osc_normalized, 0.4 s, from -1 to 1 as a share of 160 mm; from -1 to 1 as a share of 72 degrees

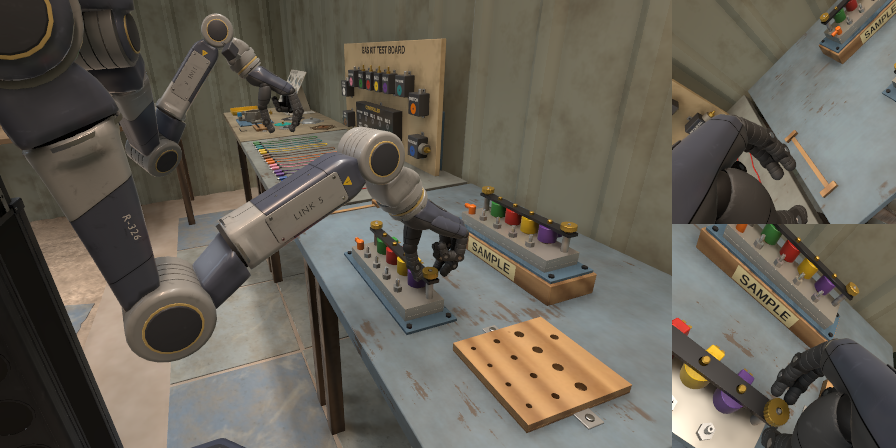R 501 -122 85, -1 0 -100, 100 9 -1, 29, tips 15 25 124, 24 68 125, 6 69 125, -10 39 64, -21 39 59. L 375 346 253, 0 0 -100, -98 17 0, 32, tips 15 -23 124, 23 -71 126, 6 -70 125, -10 -41 66, -21 -39 59. Base. Camera 192 -609 425, 28 87 -41, 94 -32 -5

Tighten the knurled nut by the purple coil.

[-0.001, -0.004, -0.002, 0.002, -0.001, 0.654, 0.40, 0.000, 0.000, 0.000, 0.000, 0.000, 0.000, 0.000, 0.000, 0.000, 0.001, 0.006, 0.003, 0.000, 0.000, 0.000, 0.000, 0.000, 0.000, 0.000, 0.000, 0.000, 0.33, 0.000, 0.000, 0.000, 0.000, 0.000, 0.000, 0.000, 0.000, 0.000, 0.000, 0.000, 0.000, 0.000, 0.000, 0.000, 0.000, 0.000, 0.000]
